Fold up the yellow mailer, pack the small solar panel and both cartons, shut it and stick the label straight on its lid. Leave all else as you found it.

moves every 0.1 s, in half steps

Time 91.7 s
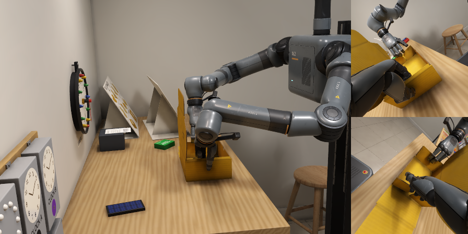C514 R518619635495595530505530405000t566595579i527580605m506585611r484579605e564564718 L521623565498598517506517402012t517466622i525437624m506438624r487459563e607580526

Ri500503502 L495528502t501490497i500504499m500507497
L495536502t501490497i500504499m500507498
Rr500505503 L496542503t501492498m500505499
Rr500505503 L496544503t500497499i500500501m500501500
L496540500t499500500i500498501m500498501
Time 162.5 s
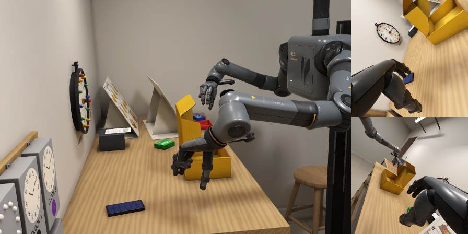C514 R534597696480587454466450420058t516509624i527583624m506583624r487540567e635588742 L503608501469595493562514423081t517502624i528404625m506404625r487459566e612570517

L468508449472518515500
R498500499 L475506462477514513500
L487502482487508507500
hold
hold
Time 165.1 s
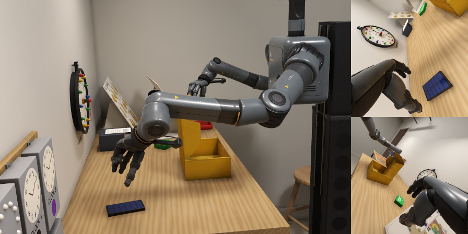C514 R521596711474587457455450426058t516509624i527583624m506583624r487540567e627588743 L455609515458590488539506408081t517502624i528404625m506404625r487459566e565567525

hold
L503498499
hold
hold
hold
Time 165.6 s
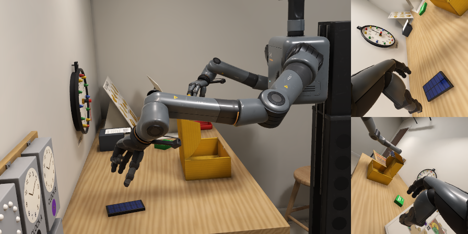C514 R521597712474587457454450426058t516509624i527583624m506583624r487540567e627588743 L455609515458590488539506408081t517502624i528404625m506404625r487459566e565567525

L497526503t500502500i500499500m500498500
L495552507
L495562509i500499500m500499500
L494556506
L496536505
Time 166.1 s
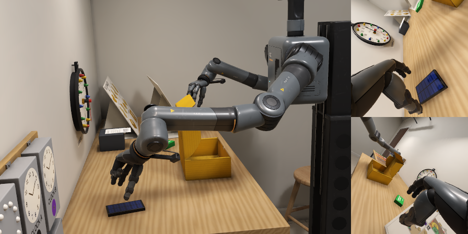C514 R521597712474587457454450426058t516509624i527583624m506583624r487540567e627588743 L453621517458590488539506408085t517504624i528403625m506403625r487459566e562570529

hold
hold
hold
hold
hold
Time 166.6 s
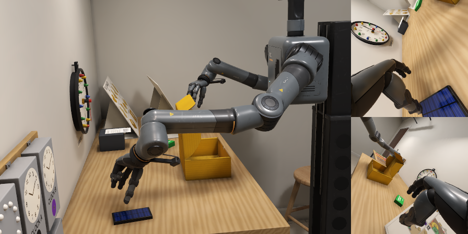C514 R521597712474587457454450426058t516509624i527583624m506583624r487540567e627588743 L453622517458590488539506408085t517504624i528403625m506403625r487459566e562571530

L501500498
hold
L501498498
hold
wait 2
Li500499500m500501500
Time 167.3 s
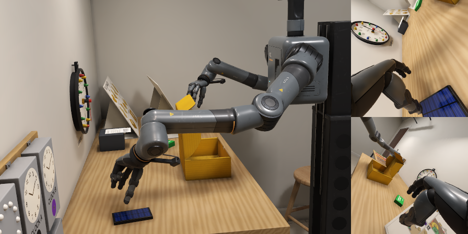C514 R521597712474587457454450426058t516509624i527583624m506583624r487540567e627588743 L453622516458590488539506408085t517504624i528403625m506403625r487459566e562571530

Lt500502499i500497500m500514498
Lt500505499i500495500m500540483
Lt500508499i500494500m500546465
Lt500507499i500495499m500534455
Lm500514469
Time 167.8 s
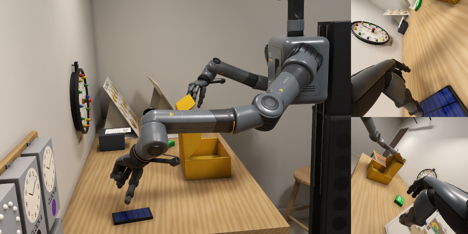C514 R521597712474587457454450426058t516509624i527583624m506583624r487540567e627588743 L453622517458590488539506408070t517512622i529395624m506455583r487459566e562571530

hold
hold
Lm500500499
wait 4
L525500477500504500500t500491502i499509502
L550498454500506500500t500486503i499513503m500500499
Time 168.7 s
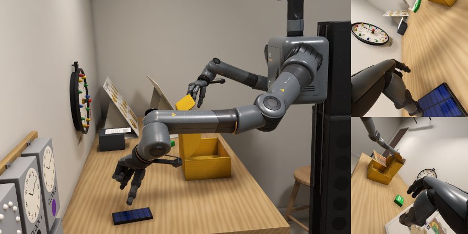C514 R520597712474587457454450426058t516509624i527583624m506583624r487540567e627588743 L457622513457590488538506408063t517508623i528400625m506456575r487459566e563571528

L560500445500506500500t500494501i499505501
L554500449t500494501i500504501
L532500469501502498500t500485501i499514501m500500497r500500498
Lt500499500i500500499m500500501r500500501
L500500500t501493500i500506500m500500499r500500499
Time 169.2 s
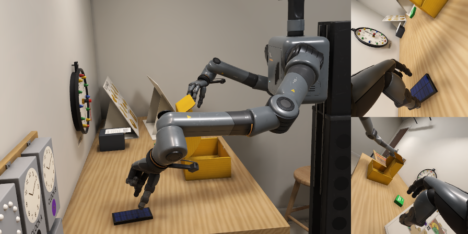C514 R521597712474587457454450426058t516509624i527583624m506583624r487540567e627588743 L466622505458590490535506407046t517496625i527410626m506456574r487460566e571571523

Lt500510499i501492499m500500502r500500501
L502504501t500508499
L498530499
L496556499
L496556501
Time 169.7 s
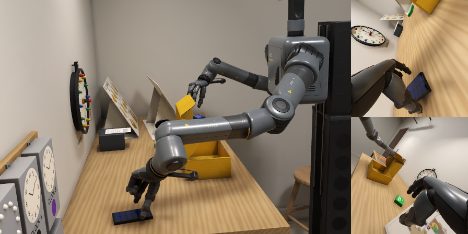C514 R521597712474587457454450426058t516509624i527583624m506583624r487540567e627588743 L465630505458590490535506407057t517504624i528405626m506456575r487459566e568572525

L498540499
L500520500
hold
Lt501497500i500501500
Lt501493501i499506501m500500498r500500498
Lt501488502i499510501m500500497r500500497
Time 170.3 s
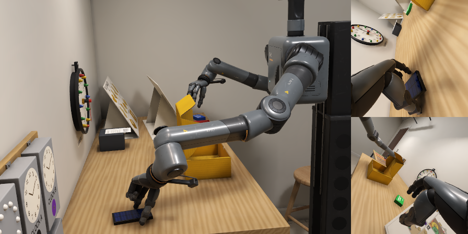C514 R521597712474587457454450426058t516509624i527583624m506583624r487540567e627588743 L465633505457590490536506407057t516504623i528404625m506456575r487459566e566572527

L502504501i499511501m500500497r500500497
L503502499t502491501m500500497r500500497
Li500506500m500500497r500500497
L501504498t501496500i500505500m500500497r500500497
Lt501495500i500505500m500500497r500500497
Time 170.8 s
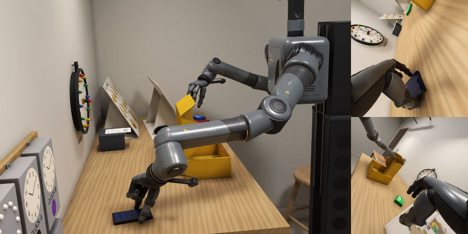C514 R521597712474587457454450426058t516509624i527583624m506583624r487540567e627588743 L465633505457590490535506407042t516493625i527413626m506456569r487459561e567572527

Li500505500m500500497
Lt501495500i500505500m500500497r500499497
Lt501496499m500500497
Lt501495499i500505499m500500497
Lt501495499i500506499m500499498r500499499
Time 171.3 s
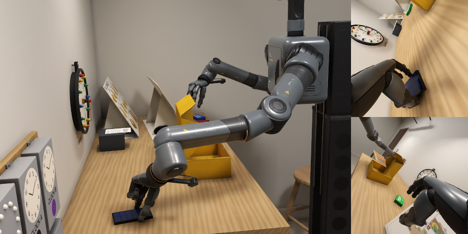C514 R521597712474587457454450426058t516509624i527583624m506583624r487540567e627588743 L465633505457590490535506407036t517488624i527416626m506456565r487458557e566572527

hold
Lt500502500i500499500m500500503r500500503
L501502498t500511500i501491500m500502507r500501505
Lt500515500i501487500m500499508r500503507
Lt500514499i501487499m500500506r500502507
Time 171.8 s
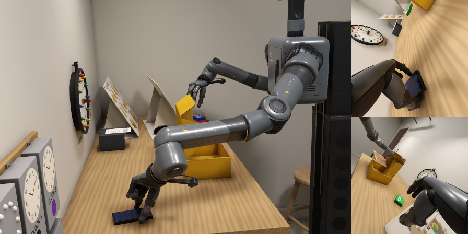C514 R521597712474587457454450426058t516509624i527583624m506583624r487540567e627588743 L465633505458590490535506407048t516497624i528409625m506456570r487459562e566572527

Lt501511499m500500505r500500505
Lt501507499i500498500
Lt501502500
L502496501t500498500i500501500
L502488501t500497500i500501500
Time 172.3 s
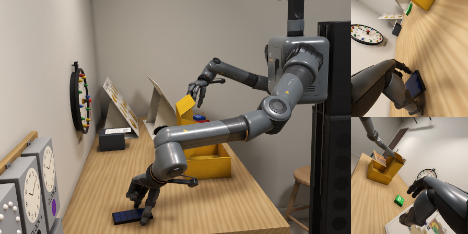C514 R521597712474587457454450426058t516509624i527583624m506583624r487540567e627588743 L465633505458590490535506407060t517506623i528403625m506456575r487459567e567573527

L500482500t500497500
L500480500
L500480500
L500480500
L500480500
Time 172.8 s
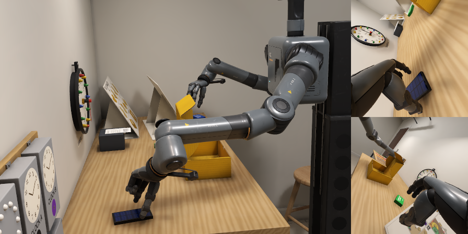C514 R521597712474587457454450426058t516509624i527583624m506583624r487540567e627588743 L465628505458590490535506407057t517504623i528404625m506456575r487459567e569572525

L500482500
L500482500
L500480500
L500484500
L500490500
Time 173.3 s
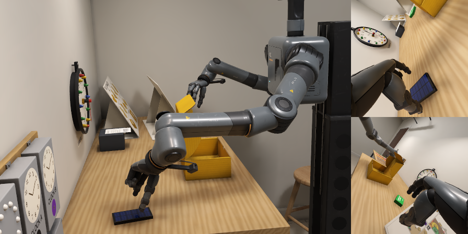C514 R521597712474587457454450426058t516509624i527583624m506583624r487540567e627588743 L465623505458590490536506407057t517504623i528404625m506456575r487459567e570571524

hold
L500500500
hold
hold
L499500504500498500500
hold
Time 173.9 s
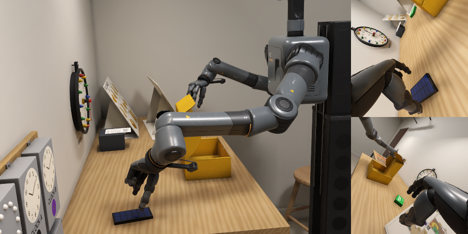C514 R521597712474587457454450426058t516509624i527583624m506583624r487540567e627588743 L465622505458590489536506407057t517504623i528404625m506456575r487459567e570571524

L499500502500498500500
hold
hold
L500530500
L502558501500498500500
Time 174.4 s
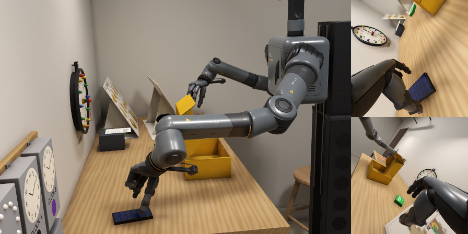C514 R521597712474587457454450426058t516509624i527583624m506583624r487540567e627588743 L465627505458590489537506407057t517504623i528404625m506456575r487459567e570572524

L502558501
L500540500
L500520500
hold
hold
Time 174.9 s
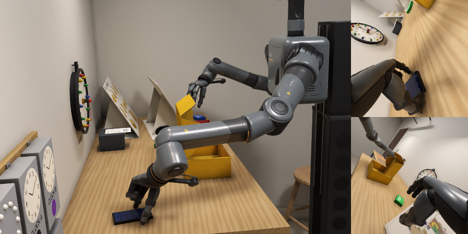C514 R521597712474587457454450426058t516509624i527583624m506583624r487540567e627588743 L465633505458590488538506408058t516504623i528403625m506456575r487459567e568574527

hold
L501504498t501493500i499506500
L501500498
Lt501493500
Lt500493500i499506500
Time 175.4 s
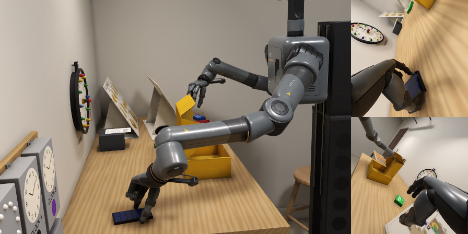C514 R521597712474587457454450426058t516509624i527583624m506583624r487540567e627588743 L465633505458590489538506408049t516498623i528408625m506456575r487459567e568574527

Lt500492500i499506500
Lt500493500i499506500
Lt501494500i500506500
L500502500t501495500i500506500
Li499506500
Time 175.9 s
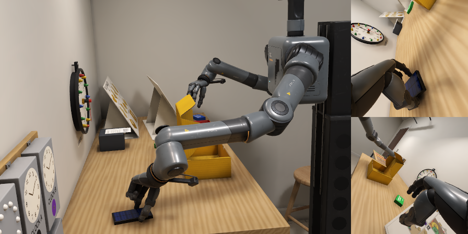C514 R521597712474587457454450426058t516509624i527583624m506583624r487540567e627588743 L465633505458590489538506408036t517489623i527416625m506456575r487459567e568574527

Li499506500
Lt500502500i500501500
Lt500499500i500504500m500500499
Lt500494500i499508500m500500497r500500497
Lt501490500i499511499
Lm500500497r500500497
Lt501490500i499512499m500500497r500500497
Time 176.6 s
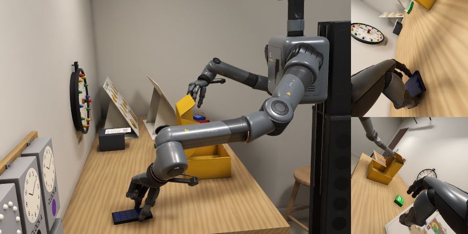C514 R521597712474587457454450426058t516509624i527583624m506583624r487540567e627588743 L465633505458590489538506408034t516488623i527419625m506456571r487459563e568574527

Lm500500497r500500497
Lm500500497r500500497
Lm500500497r500500497
L501490498t502488499i499513499m500500497e508494490
L501468498t502487499i499514499m500500497r500499497e514490484
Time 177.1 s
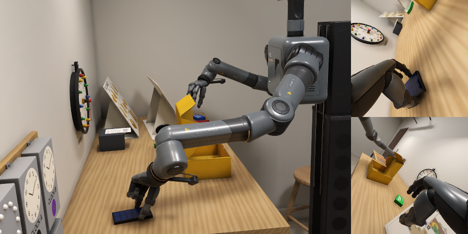C514 R521597712474587457454450426058t516509624i527583624m506583624r487540567e627588743 L465631505458590489538506408033t516488624i527419625m506456566r487459559e569573526

L500460500m500500497e514490486
Lm500499498
L500494500i499513498m500499498r500499499
hold
Lt501486498i499513498
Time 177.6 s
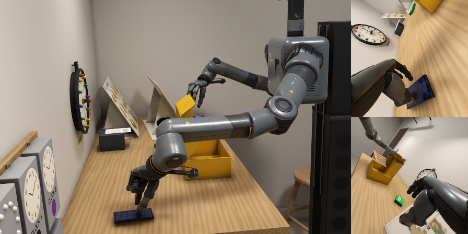C514 R521597712474587457454450426058t516509624i527583624m506583624r487540567e627588743 L465627505458590489538506408016t518476623i525432623m506455563r486458556e570572524

Lt500490498i499509498
Lt499504501i500497502m500501512r500502510
Lt499502502i500498503
Lt499501502i500499502
Lt500496500i500505500
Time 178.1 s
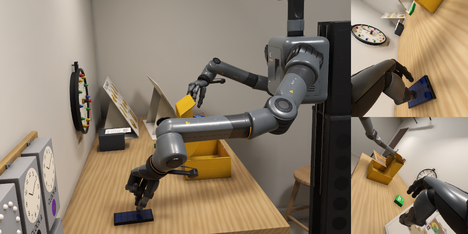C514 R521597712474587457454450426058t516509624i527583624m506583624r487540567e627588743 L465627505458590489538506408011t517473624i525434625m506456575r487460566e570572524

Lt500494500i499507500r500500501
Lt500494500
Li499506500
Lt500495500i499507500
Lt500495500i499507500
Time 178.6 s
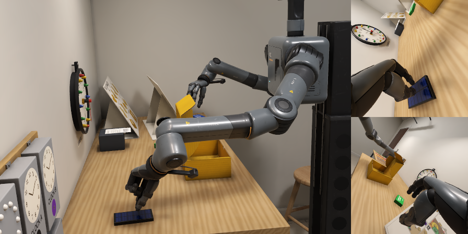C514 R521597712474587457454450426058t516509624i527583624m506583624r487540567e627588743 L465627505458590489538506408000t517465624i524444626m506456575r487460567e570572524

Lt500495500i499507499
Lt500502500i500495499
Lt500509500i501488500
Lt501513500i502483500
Lt500516500i501484500
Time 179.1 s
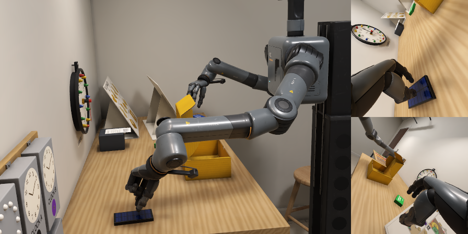C514 R521597712474587457454450426058t516509624i527583624m506583624r487540567e627588743 L465627505458590489538506408011t517473624i525434625m506456575r487460567e570572524

Lt500519500i502482500
Lt500520500i502481500
Lt500519500i502481500
Lt500515500i501483500
Lt500517499i501486500
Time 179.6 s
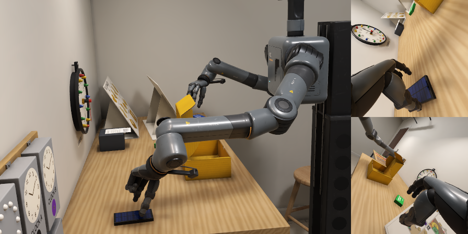C514 R521597712474587457454450426058t516509624i527583624m506583624r487540567e627588743 L465627505458590489538506408055t517501624i528404626m506456575r487460567e570572524

Lt500514498i501490499
Li501493499
hold
L503504497500506500500t500495501i499506500
L510516489500516500500t500489502i499512501
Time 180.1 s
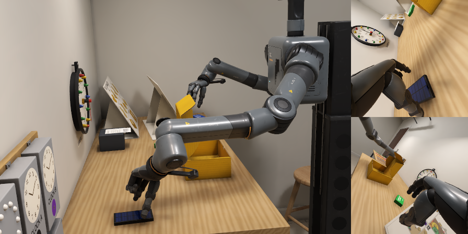C514 R521597712474587457454450426058t516509624i527583624m506583624r487540567e627588743 L466628504458590490534506406064t517509623i528401625m506456575r487460567e569572524

L512526485500522500500i499511500
L507528492t500494500i500504500
L503524499t500496500i500501500
Lt500499500
Lt500496501i499505500m500500499r500500499
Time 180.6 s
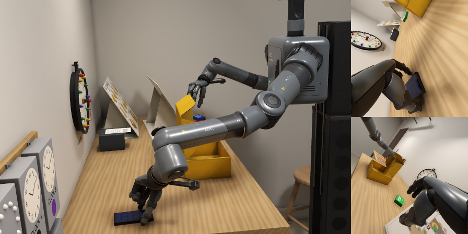C514 R521597712474587457454450426058t516509624i527583624m506583624r487540567e627588743 L467633503457590493527506404052t516501624i528408625m506456575r487460567e562569528

Lt500493501i499510500m500500497r500500497
Lt501490501i499512500
Lt501490500i499510500m500500497r500500497
Lt501491500i499509500m500500497r500500497
L501506498t501491499i499509499m500500497r500500497
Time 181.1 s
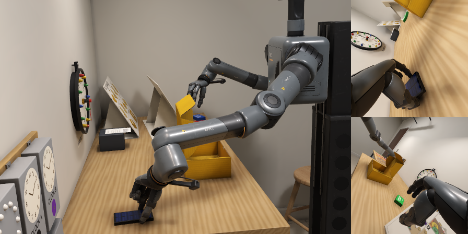C514 R521597712474587457454450426058t516509624i527583624m506583624r487540567e627588743 L467633503457590494527506404036t516490624i527419625m506456570r487460561e562569528

Lt501491499i499509499m500500497r500500497
Li499510499m500500497r500500497
Lt501491499i499511499m500500497
L504506499t501490500i499512499m500500497r500499498
L515508505498496499500m500500497
L528508512499492497500
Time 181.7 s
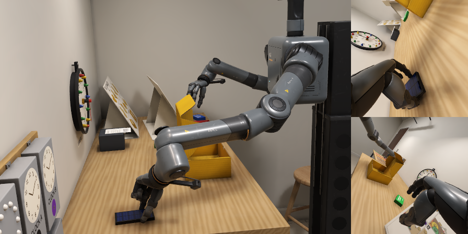C514 R521597712474587457454450426058t516509624i527583624m506583624r487540567e627588743 L469633504457590493529506404035t516490624i526421625m506456564r487459558e566571526

L539510520500490494500t502489499m500499498r500499499
L544510526501490492500
L544510531501490492500
L544510531501488490500
L547510529501488490500
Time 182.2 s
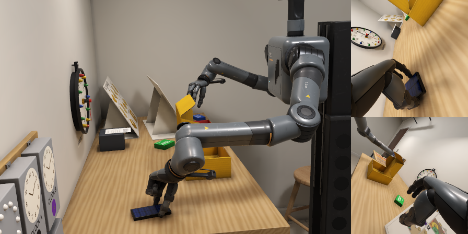C514 R521597712474587457454450426058t516509624i527583624m506583624r487540567e627588743 L480633511463592490540506408035t516490624i526421625m506455563r487458557e586577520

L547510529502490488500
L547510529502490488500
L545510529502488488500e550492484
L546510531502488488500
L539508527501492490500t501493500i500506500
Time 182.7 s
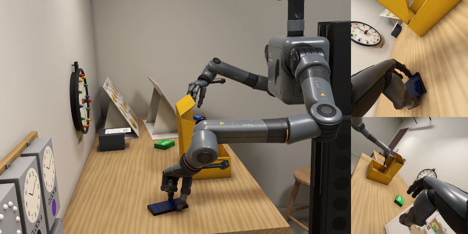C514 R521597712474587457454450426058t516509624i527583624m506583624r487540567e627588743 L492633519472595489550505413035t516490624i526421625m506455563r487458557e600577515

L523508514500496494500t500499500i500501500
L509508505t500501500i500499500
Lt500502500i500499500
Lt500502500i500498500
Lt500502500i500497500
Lt501506500i501490500m500501503r500501503
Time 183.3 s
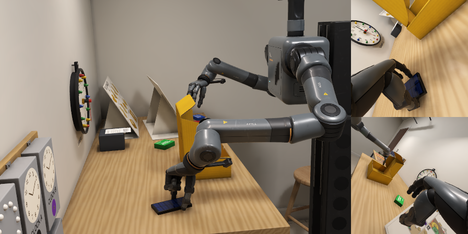C514 R521597712474587457454450426058t516509624i527583624m506583624r487540567e627588743 L494633520474596489551504414040t516494624i527420625m506455563r487458557e603576515

Lt501508500i501485500m500502507r500501505
Lt501505500i502483500m500501508r500502506
Li501486499m500500507r500501506
L497498501501500496500t500503500i501489498m500499505
L494478498503502491500t501505500i501495499r500500503
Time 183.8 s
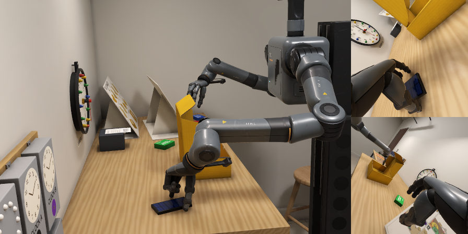C514 R521597712474587457454450426058t516509624i527583624m506583624r487540567e627588743 L494632520476597490551504414058t516502624i529399624m506456574r487460565e602576515

L489462496505506485500i500502501
L483464494507510479500t500502500m500500501
L475472491509512474500i500504501
L472476490510514472500
L477480492508514477500
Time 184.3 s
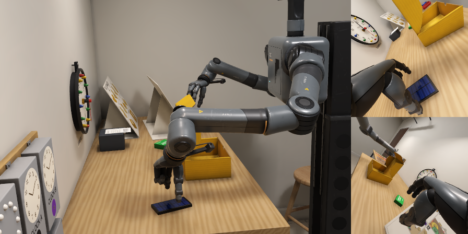C514 R521597712474587458454450426058t516509624i527583624m506583624r487540567e627588743 L489624518497600499541500409059t517505624i528403625m506456575r487460567e584571516

L489490496504508489500
hold
L503498499
hold
hold
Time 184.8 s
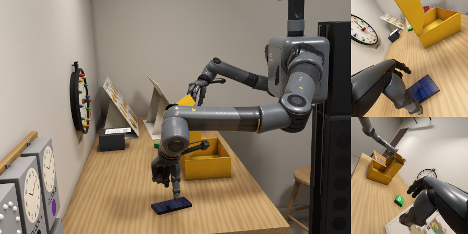C514 R521597712474587457454450426058t516509624i527583624m506583624r487540567e627588743 L488623517500600500539500408059t517505624i528403625m506456575r487460567e579569518

L499502502t500501500i500498500m500500508
Lt500504499i501495499m500491528
Lt500506499i501492499m500465545
Lt500507499i501493499m500443538
Lm500449518
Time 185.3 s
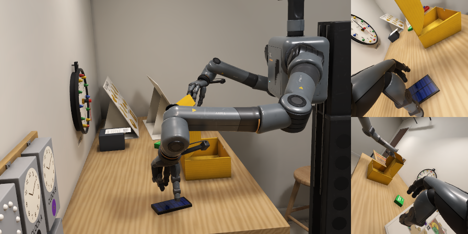C514 R521597712474587457454450426058t516509624i527583624m506583624r487540567e627588743 L488623518500600500539500408092t516512622i529394623m506412625r487460567e579569518

Lm500473502
Lm500489499
hold
L500502500t500496501i500504500m500506500
L500508500t500491502i499510501m500511500
